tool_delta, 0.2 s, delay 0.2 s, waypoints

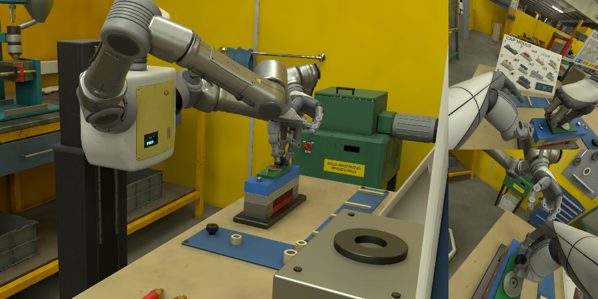R 153 354 1349, -1 100 0, 55 1 83, 17, tips 16 34 134, 26 67 135, 7 68 135, -11 47 60. L 214 304 1465, -35 58 -74, -91 0 43, 30, tips 13 -18 134, 16 -83 135, 7 -47 80, -11 -43 71. Base. Camera 484, 1 24 97, 100 -3 0

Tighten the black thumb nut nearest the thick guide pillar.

R500501500499499506486t501518494i498493498m499491497r500499500 L499499499500500500501t500501500m500499500r500500500 B500500500
